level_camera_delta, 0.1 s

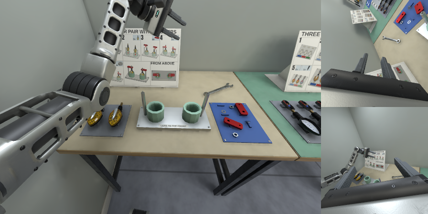R 354 -31 176, -57 7 82, 82 5 57, 110. L 68 116 526, 82 49 29, -42 86 -28, 39. Base. Head 8 44. Camera 422, 0 70 72, 100 0 0

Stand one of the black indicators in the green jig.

R500500500 L491509512539528512500 B500500500 E499500
